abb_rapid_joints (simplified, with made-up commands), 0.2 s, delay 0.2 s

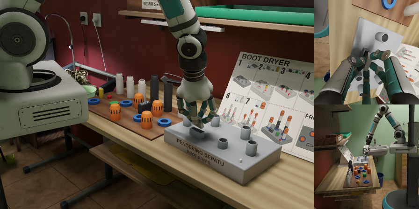R joints 12 24 128 38 19 -22, 518 -42 885, 25 16 -96, 89 -43 16, 20, tips 0 -12 147, 26 -8 147, 9 12 146, -16 21 146, -12 -4 147. Torso joints 693. Base. Camera 0 -692 1254, 47 80 -37, 87 -50 1
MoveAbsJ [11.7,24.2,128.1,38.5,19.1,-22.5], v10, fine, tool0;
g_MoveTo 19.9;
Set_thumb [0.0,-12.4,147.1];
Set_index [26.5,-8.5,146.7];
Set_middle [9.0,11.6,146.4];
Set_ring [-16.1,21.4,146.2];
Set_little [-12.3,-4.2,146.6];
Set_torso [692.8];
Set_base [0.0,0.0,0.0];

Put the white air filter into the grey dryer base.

MoveAbsJ [11.8,26.3,125.8,31.9,21.8,-16.2], v150, fine, tool0;
g_MoveTo 5.0;
Set_thumb [0.0,-12.0,146.5];
Set_index [22.7,-4.0,144.9];
Set_middle [5.8,6.2,143.2];
Set_ring [-10.6,18.9,144.1];
Set_little [-10.4,-3.4,145.8];
